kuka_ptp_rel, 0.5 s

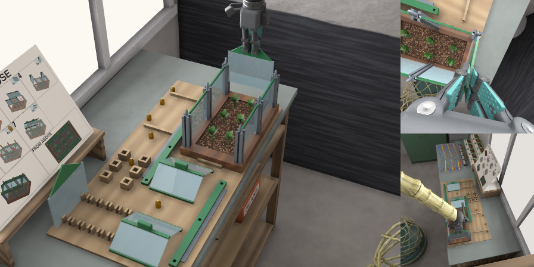R joints 158 22 -37 116 -6 -34 -11, 506 -625 239, 0 0 -100, -45 -90 1, 3. Torso joints 634. Camera 701 896 1188, -2 -76 -65, -100 3 -1

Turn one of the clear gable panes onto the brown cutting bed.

PTP_REL {A1 -4.13, A2 2.56, A3 1.26, A4 0.20, A5 -0.06, A6 4.80, A7 0.08}
GRIP(0.0)
